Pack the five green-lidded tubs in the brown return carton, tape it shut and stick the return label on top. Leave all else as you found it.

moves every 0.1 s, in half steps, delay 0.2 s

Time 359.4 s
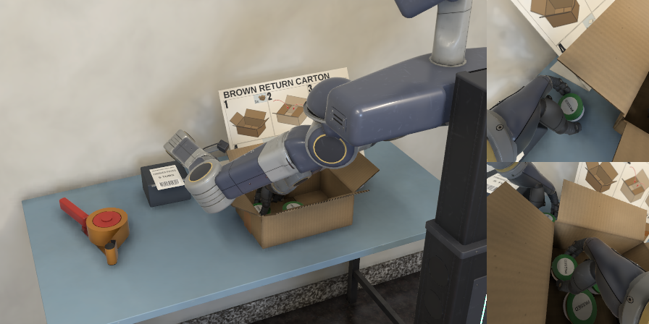C531 R506757617470596499497500600054t515512625i524582625m506581625r490543556l478541551e592695624 L476759649526597496486500401074t515498624i524409626m506409626r490460566l479461560e479696553

Rt501505500i500497500m500498500 Lt500487500i500510499m500512499
Rt500499500i500501500m500501500 Li500511500m500512500
Rt500498500i499503500m500502500 Lt500499500i500501500m500501500
Rt500498500i500504500m500504500 Lt500494500i500501500m500502500r500500499l500500499
Rt500496500i500504500m500504500 Lt500487499i499504500m500505499r500500497l500500497
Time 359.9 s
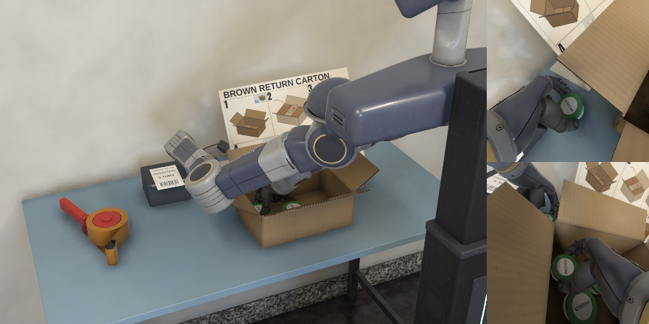C531 R506757617470596499497500600056t516511625i524582625m506581625r490543556l478541551e592694624 L476759649526597496486500401057t515489624i524417625m506417625r490460566l479461560e479696553

Rt500492500i500507500m500508500r500500503l500500503 Lt501483498i499508500m500508499
Rr500499503l500499503 Lr500500497l501500497
Rt500496500r500498507l501498506 Lt501483498i500510499m500511498r500500497l501499497
Rr500499504l501499503
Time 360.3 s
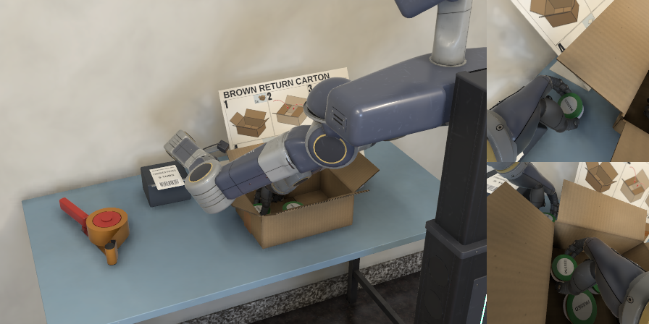C531 R506757617470596499497500600066t515506625i524588625m506587625r490542556l478541552e592694624 L476759649526597496486500401055t515487624i523417625m506417625r490460564l479461557e479696553

R504492500l500500503 L500490500r500500497l500500498
R512460499498500502500r500500502l500500502 L492454508498494502500l500500498
R522426503498498504500e520478535 L485416517494486506500r500499497l500500498
R545422510496494508500r500500502e547480554 L477400525493478510500
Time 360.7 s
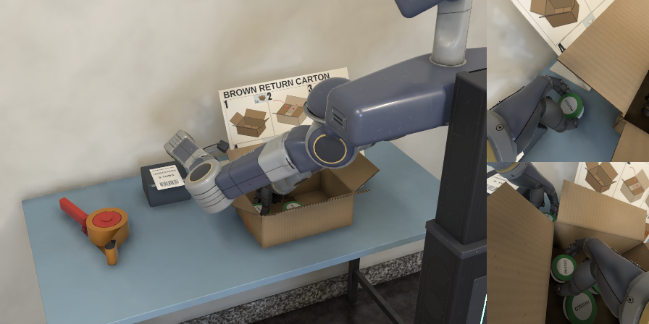C531 R506756617470596499497500600074t515502625i524591625m506591625r490541562l478540557e592694624 L476758649526597496486500401054t515487624i524419625m506418625r491460560l479460554e479696553

R567434518495492514500r500500502l501500501e575494562 L475400527491472511500
R578444530497492518500e597502561 L485396523494470508500r499499498l500499499e479426511
R580450540499492522500e611502554 L499394512498472506500e480430497
R577454548499490522500l500499501e623500546 L518400493502472504500e481442479
